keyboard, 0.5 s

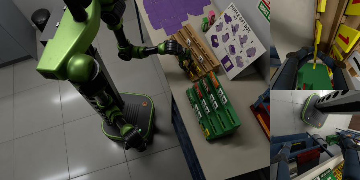R -162 1285 313, -8 87 49, -37 -48 79, 126, tips 0 -75 146, 12 74 147, -12 74 147. L 167 1290 788, 17 96 -23, 92 -8 38, 1, tips 0 10 145, 12 -8 147, -12 -9 146. Base. Camera 2210, -13 89 44, 99 15 0

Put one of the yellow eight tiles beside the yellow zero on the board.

L> a3 r75 s20 x1
